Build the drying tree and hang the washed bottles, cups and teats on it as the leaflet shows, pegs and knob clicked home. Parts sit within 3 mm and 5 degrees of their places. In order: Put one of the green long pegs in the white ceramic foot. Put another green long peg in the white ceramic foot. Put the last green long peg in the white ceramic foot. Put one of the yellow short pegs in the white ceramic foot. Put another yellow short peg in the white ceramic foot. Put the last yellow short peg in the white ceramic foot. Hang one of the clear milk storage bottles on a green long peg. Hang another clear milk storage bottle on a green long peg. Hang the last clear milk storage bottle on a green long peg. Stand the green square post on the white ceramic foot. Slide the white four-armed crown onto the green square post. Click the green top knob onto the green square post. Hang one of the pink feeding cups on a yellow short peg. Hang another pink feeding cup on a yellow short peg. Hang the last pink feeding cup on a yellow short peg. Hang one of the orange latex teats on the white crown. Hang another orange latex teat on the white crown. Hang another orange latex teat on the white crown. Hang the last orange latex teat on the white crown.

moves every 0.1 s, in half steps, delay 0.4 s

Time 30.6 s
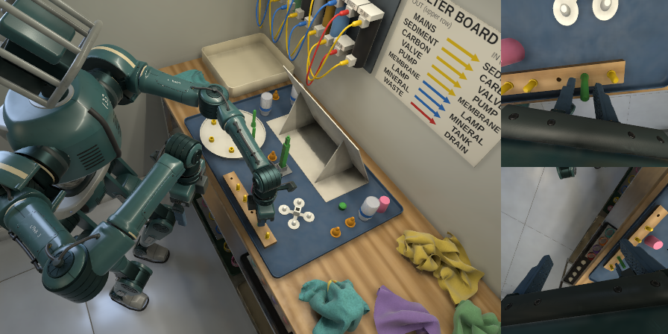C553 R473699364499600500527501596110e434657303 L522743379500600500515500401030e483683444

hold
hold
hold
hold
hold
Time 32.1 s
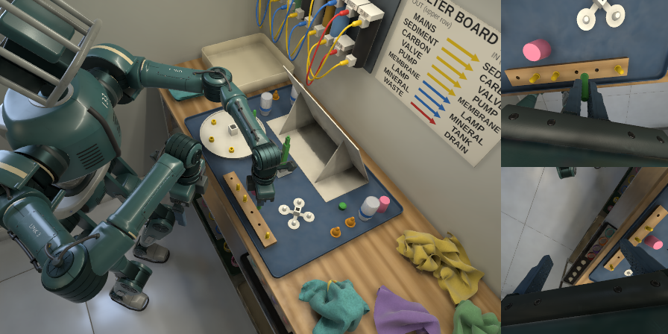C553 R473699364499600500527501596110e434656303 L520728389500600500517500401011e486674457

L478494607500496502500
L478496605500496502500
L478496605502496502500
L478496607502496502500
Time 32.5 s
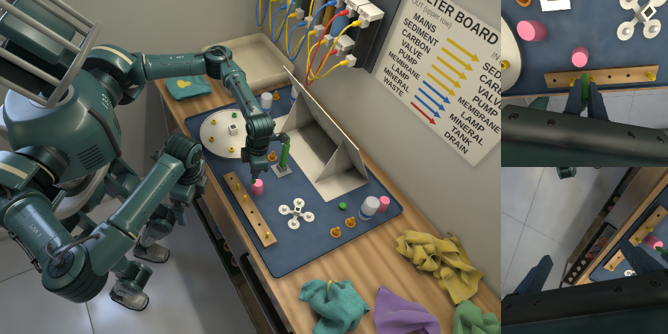C553 R473699364499600500527501596110e434657303 L516725412500600499520499402011e484673481

L478494605500496500500
L478494605500496500500e437498579
L478494605500496502500e432496574
L480494605500496502500e430500566
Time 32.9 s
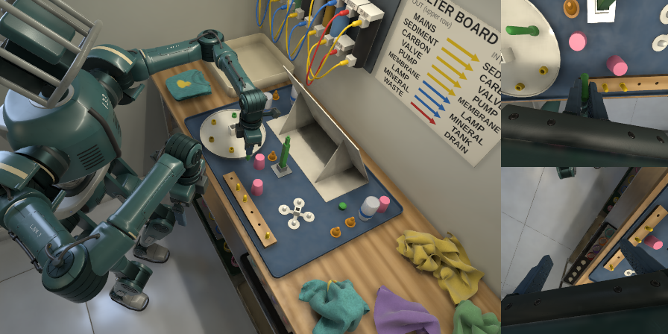C553 R474699364499600500527501596110e434657303 L511724435500600500523500403011e476673502

L480494605502496500500e429502558
L478494605502496500500
L478498605500496500500
L479506603500494500500
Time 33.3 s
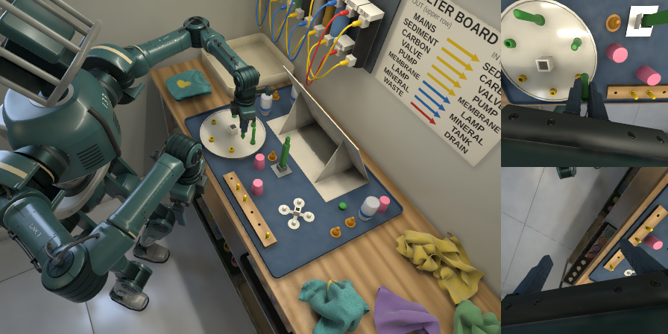C553 R473699364499600500527501596110e434657303 L507723458500600499526499403011e463673520

L482522596
L483536583502496502500
L487542554
L495542526
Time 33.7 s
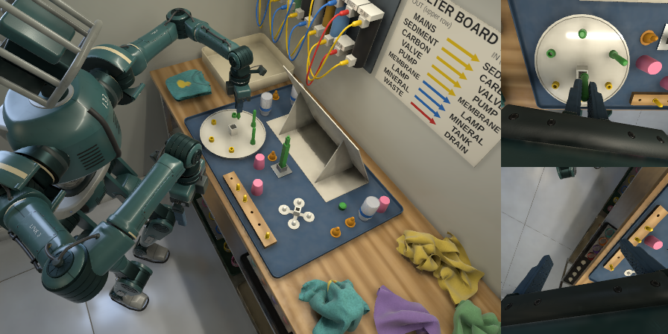C553 R473699364499600500527501596110e434657303 L502722481500600499528499404011e446674532

L500526508
hold
hold
hold
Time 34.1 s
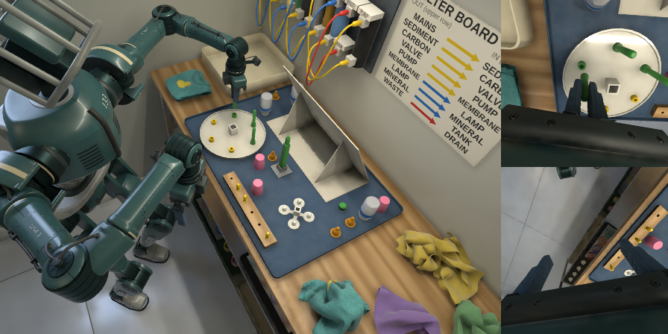C553 R473699364499600500527501596110e434657303 L499730499500600500531500405011e434676537

L502516500
L502530500
L500530502
L500520500
L500516500
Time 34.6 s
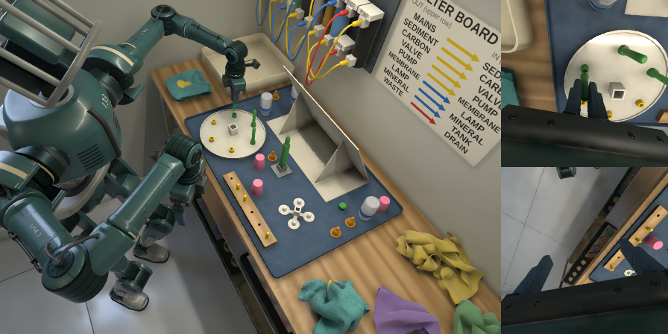C553 R473699364499600500527501596110e434657303 L499732499500600500531500405011e434676537

L500518500
L500522500
L500524500
L500526500
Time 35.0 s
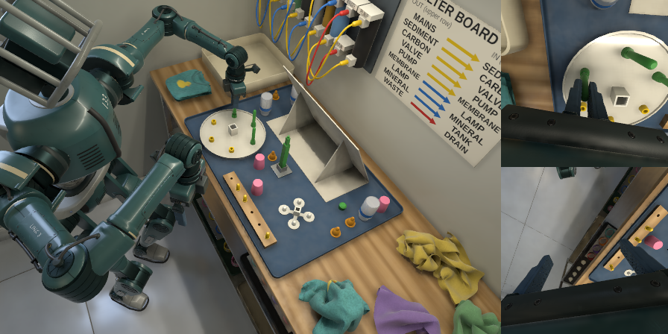C553 R473699364499600500527501596110e434657303 L499737499500600500531500405011e434676537

L500524500498500500500
hold
hold
hold
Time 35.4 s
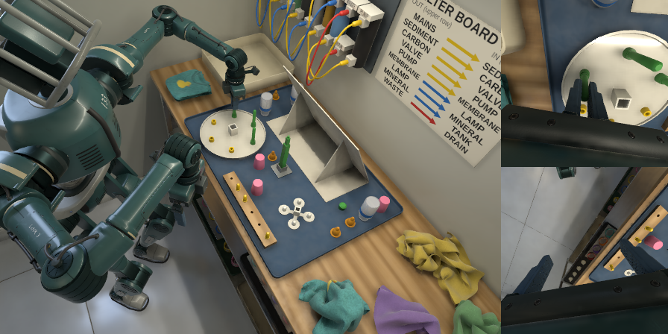C553 R473699364499600500527501596110e434657303 L499740499500600500532500405011e434676537

L500514500
L500506500500500500513
L500504500
hold
hold
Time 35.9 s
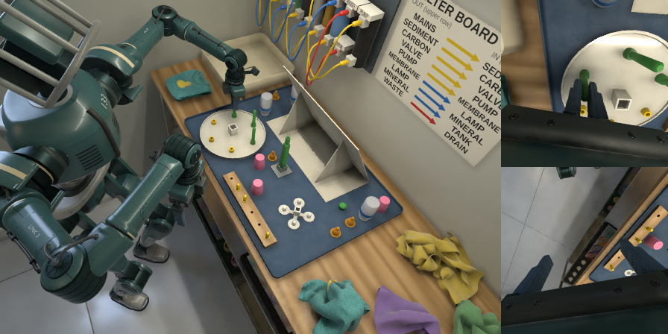C553 R473699364499600500527500596110e434657303 L499740499500600500532500405011e434676537

L500498500
hold
hold
hold
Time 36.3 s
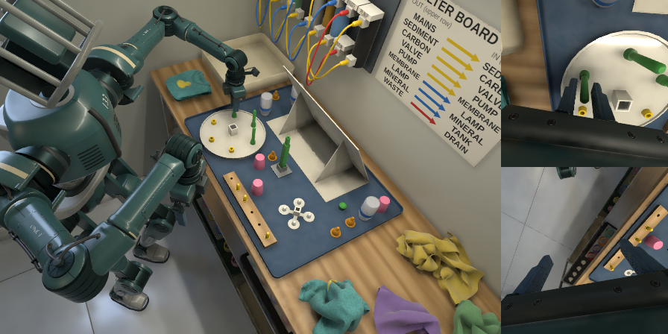C553 R474699364499600500527501596110e434657303 L499741499500600500532500405024e434676537

L500478500
L502454498
L502434483500502500500
L504428460500504500506
L506450431500504500500
L506480407500504502500
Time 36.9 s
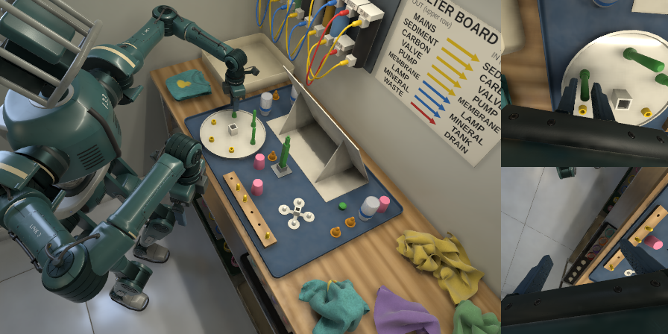C553 R474699364499600500527501596110e434657303 L499739499500600500532500405024e434676537

Re500500500 L508502396500506502500e570494466
L509512392500506500500e571492460
L508516394500506500500
L508518394498506500500
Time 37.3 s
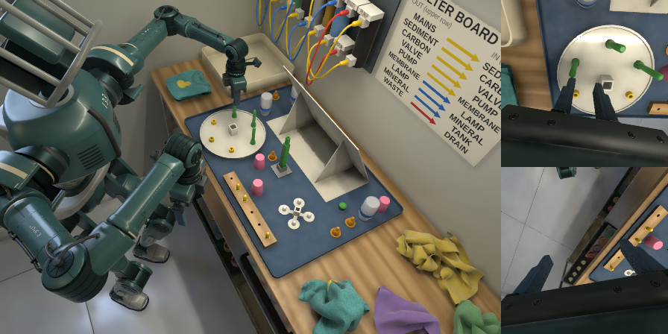C553 R473699364499600500527501596110e434657303 L499725491501600500529500404030e438675536

L508518396498506500500
L508516396
L508516394500506500500
L508518394500506498500e563502423
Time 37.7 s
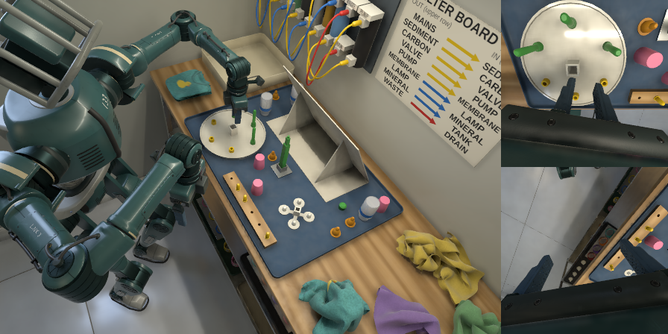C553 R473699364499600500527501596110e434657303 L501727468500600501525501403030e454674527

L508520394498506498500e556502418
L509518398498506500500e548506418
L507524400500506500500e544510411
L506528407500506500500
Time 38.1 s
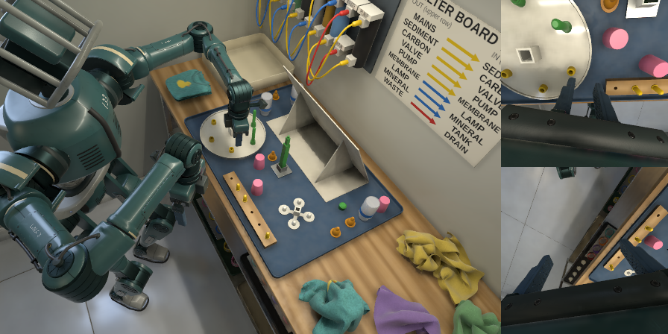C553 R473699364499600499527501596110e434657303 L503730445500600501521501402030e469676512

L506532431
L504530460498502498500
L501520485
hold
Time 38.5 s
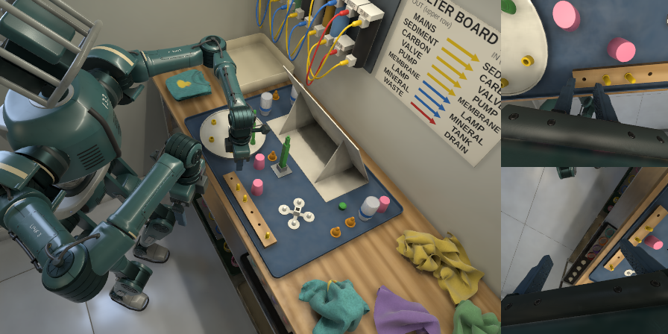C553 R473699364499600499527501596110e434657303 L504735422500600500517500401030e480677494

L500500500
hold
L500502500
L500518500
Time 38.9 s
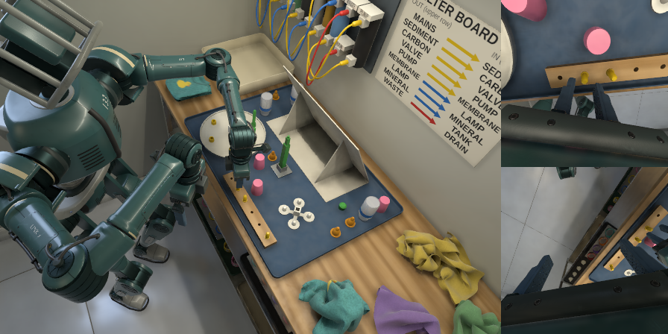C553 R473699364499600500527501596110e434657303 L505741412500600500515500401030e483680484

L498536500
L498540498
L500536498
L500522500
hold
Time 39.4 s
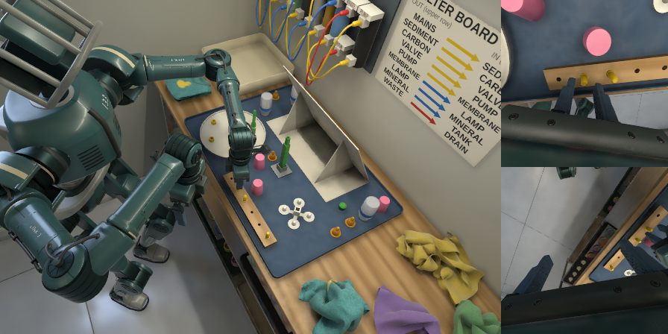C553 R473699364499600500527501596110e434657303 L505743412500600500515500401030e483681484

hold
L500500500502500500470
hold
hold
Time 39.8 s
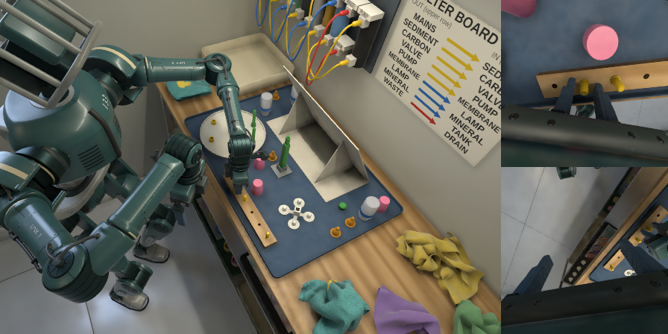C553 R473699364499600500527501596110e433657303 L505750412500600500515500401030e483684484

hold
hold
hold
hold
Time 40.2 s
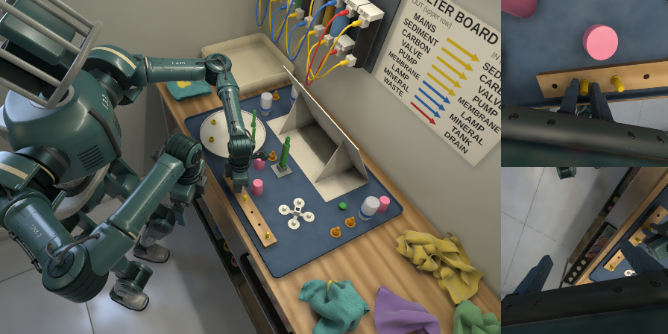C553 R473699364499600500527501596110e433657303 L505750412500600500515500401016e483684483

hold
L500480500
L499462504
L496458529
L490464559e482474559
L485478583
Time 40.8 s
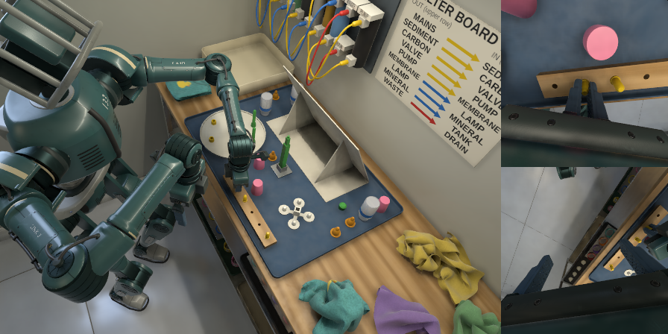C553 R473699364499600500527501596110e434657303 L505749412500600501515501401011e483684483

L483488592
L481496594
L483498594
L483500592
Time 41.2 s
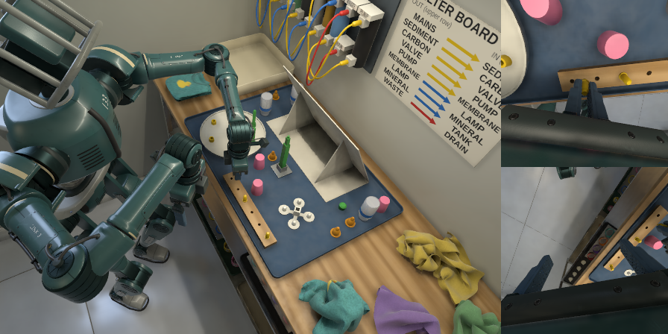C553 R474699364499600500527501596110e434657303 L504741421501600500515500401011e482680490

L485500583
L487500564
L491500545
L497500523
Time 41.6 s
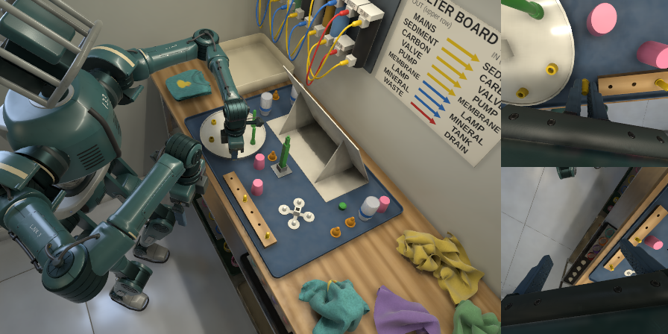C553 R473699364499600500527501596110e434657303 L500740441501600500515500401011e472679509

hold
hold
hold
L500510500
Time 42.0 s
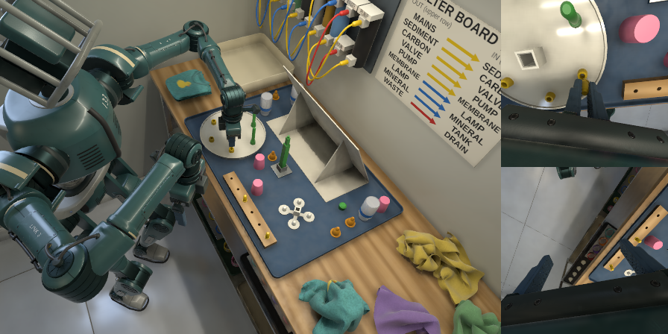C553 R473699364499600500527501596110e434657303 L498740454500600500515500401011e463678520

L500520502
L500522502
L500516500
L500516500
L500518500
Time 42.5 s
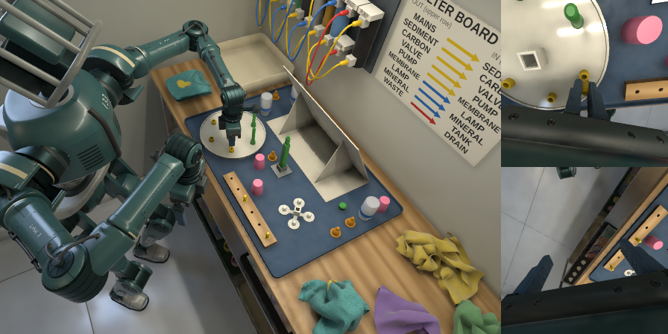C553 R473699364499600500527501596110e434657303 L498741454500600501515501401011e462679520

L500522500
L500524500e502498500
L500526500498500500500
L500522500
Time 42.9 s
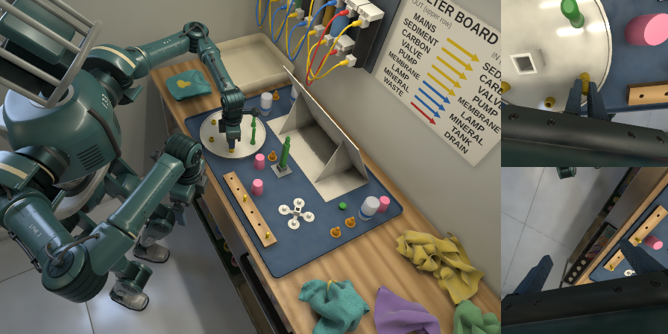C553 R473699364499600500527501596110e434657303 L498744454500600501515501401011e462680520

hold
hold
L500514500
L500506500500500502513
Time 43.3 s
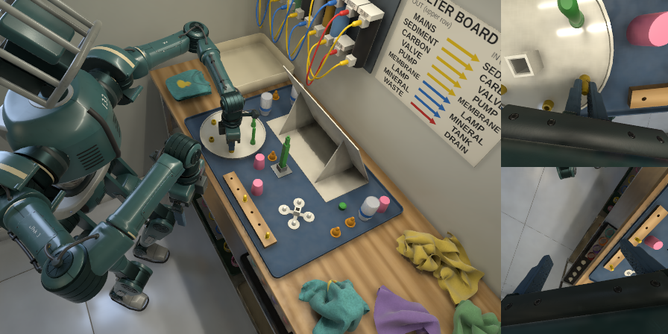C553 R473699364499600500527501596110e434657303 L498747454501600500515500401011e462679520

L500504500
hold
hold
hold
hold
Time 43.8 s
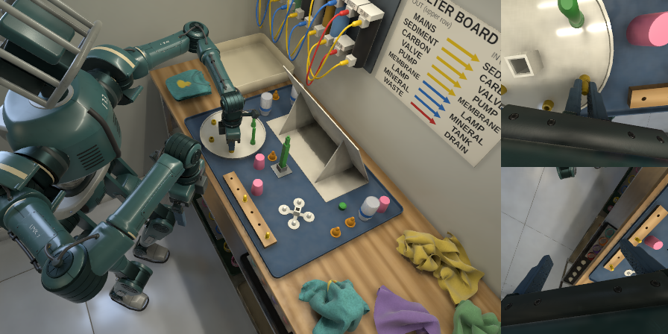C553 R473699364499600500527501596110e433657303 L498747454500600500515500401012e462680520

L500478500
L503454495
L513438473499504496500
L521438446501510494506
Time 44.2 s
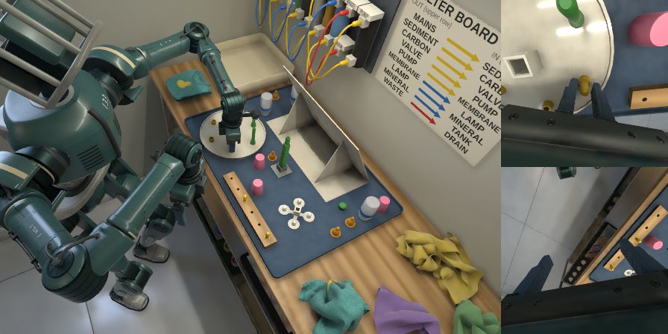C553 R473699364499600500527501596110e434657303 L498747454500600500515500401024e462680520

L530456422502512491500
L535480407500510492500
L538494400500510492500
L538500400500512492500e552496411
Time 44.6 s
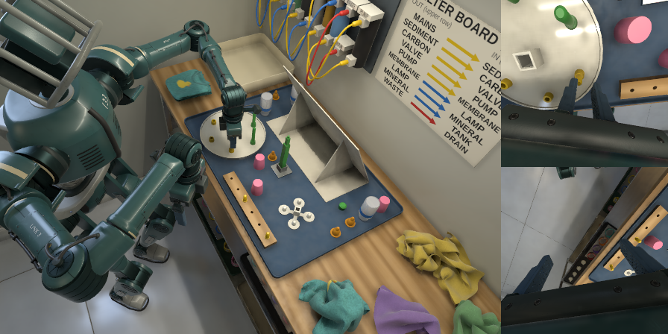C553 R473699364499600500527501596110e434657303 L499737450502600500513500401024e463678519

L540504399500512492500e546494408
L540504399500512490500
L538506400500512490500
L538506400498512490500
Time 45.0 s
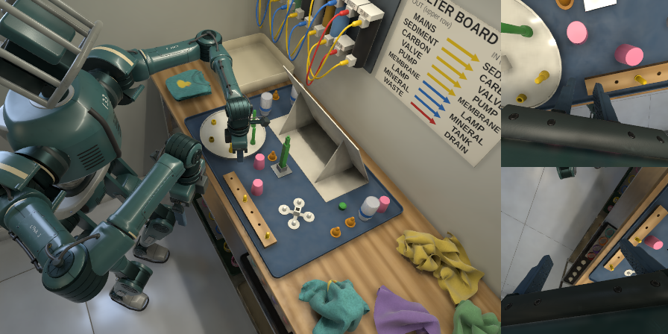C553 R473699364499600499527501596110e434657303 L507733430508600501505500400030e475676504

L539504397498510490500
L540504399498510490500
L540504399498512490500
L540506399498512490500e497500398
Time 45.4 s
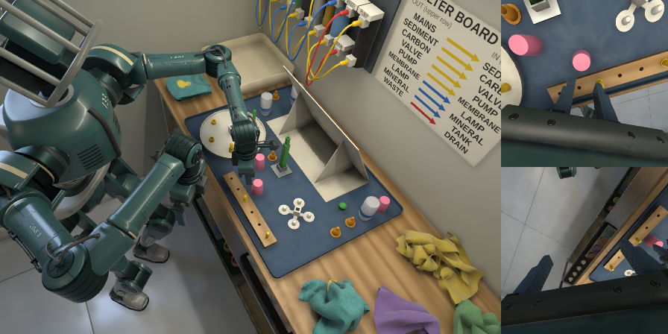C553 R473699364499600499527501596110e434657303 L515733408514599500496501400030e484676483

L536512402498512490500
L536516410498510490500
L527522435498508492500
L518526459
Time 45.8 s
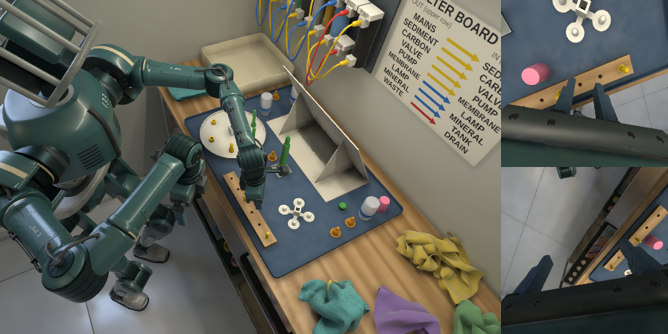C553 R473699364499600499527501596110e434657303 L523734386520598498487500401030e486677461

L509518484499502496500
L503506497
hold
hold
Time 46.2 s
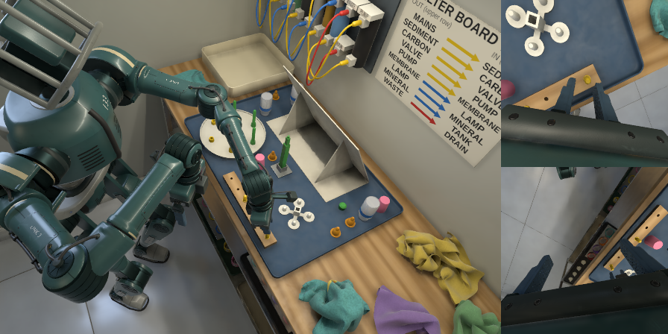C553 R473699364499600500527501596110e434657303 L528738369524597496481500402030e483679441

L502520500
L502536500
L502542500
L502536502
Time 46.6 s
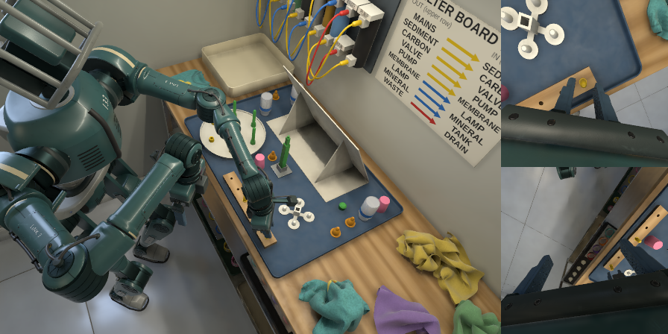C553 R473699364499600500527501596110e434657303 L529740368526597495480500402030e482681438

L500524502
L500508500
hold
L500500500500500502470
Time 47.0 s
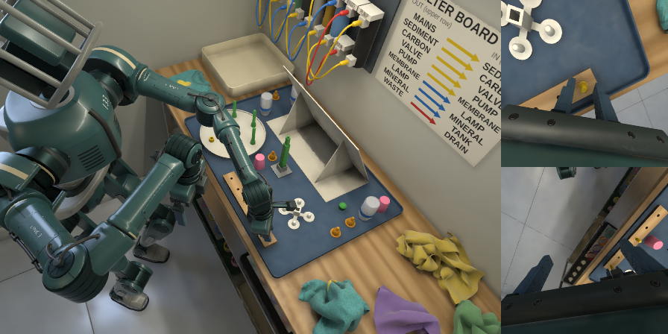C553 R473699364499600500527501596110e433657303 L530748368525597495480500402030e481685437

hold
hold
hold
hold
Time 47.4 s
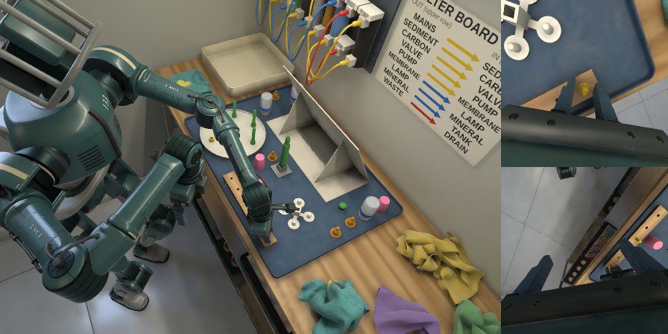C553 R473699364499600500527501596110e433657303 L530749368526597495480500402030e481686437

hold
hold
hold
L500476500
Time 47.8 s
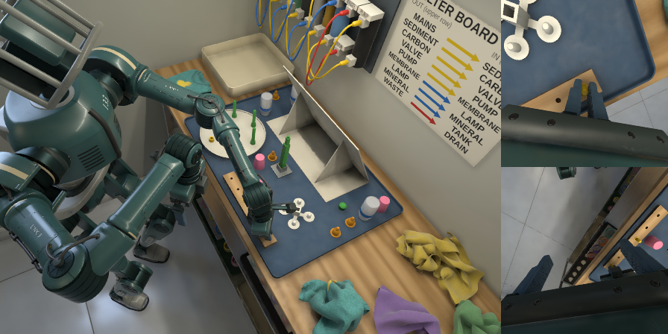C553 R473699364499600500527501596110e433657303 L530749368525597495480500402011e481686437

L499452504500498500500
L491436524498486500500e515458534
L480436547500472500500
L468450570500464500500
L459470587500462502500
L459484595500462502500
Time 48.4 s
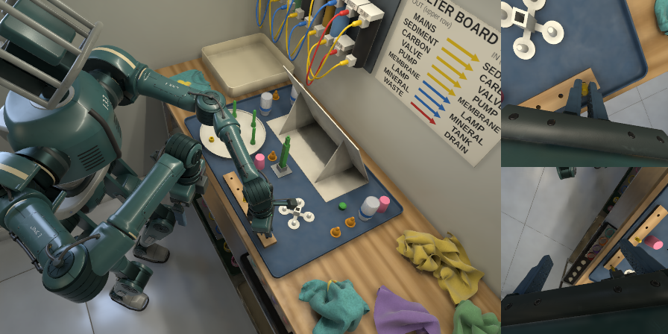C553 R473699364499600500527501596110e434657303 L529740370525597496485500401011e483681440

L458490597500462502500
Re500500502 L455496596502462502500e500488584
L455498596502462502500e495486579
L455498596500460502500
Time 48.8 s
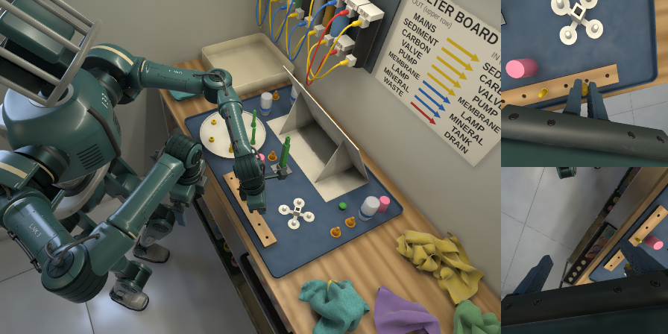C553 R473699364499600500527501596110e434656303 L522733385526597501508499400011e486676454

L455496596500460502500
L455496596502462502500
L453496596502462502500
L453496596500462502500
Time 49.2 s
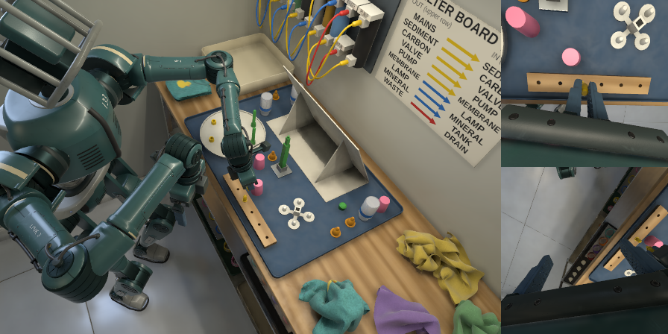C553 R473699364499600500527501596110e433657303 L513731405525596509536499407011e486674472

L455496596500462502500
L455498594500460502500
L455498594500460502500
L453496596502462502500
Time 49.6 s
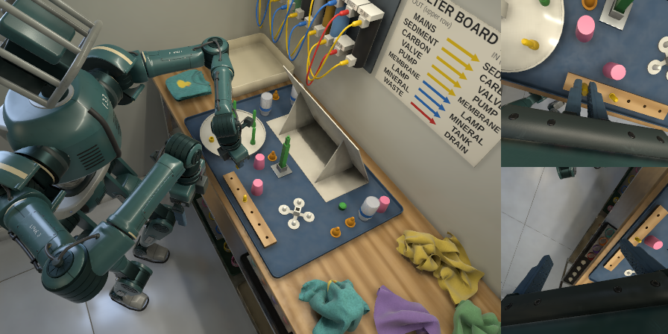C553 R473699364499600500527501596110e433657303 L504730426522596515561499420011e482673490

L455496594502462502500
L455498594500462502500e432496572
L457502595500462502500
L459510595500462502500
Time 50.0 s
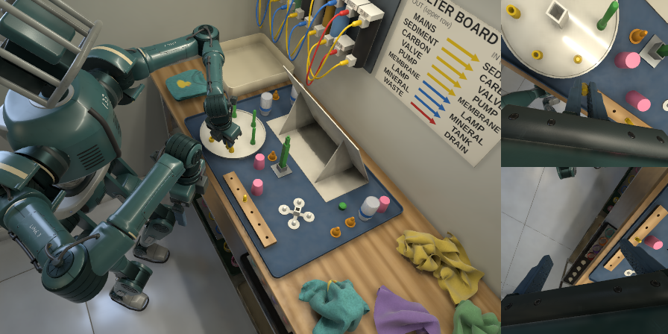C553 R473699364499600500527501596110e433657303 L494730447516597520581499441011e473674508

L463518594502462502500
L472528590502464500500
L481538582500466500500
L487538562500474500500
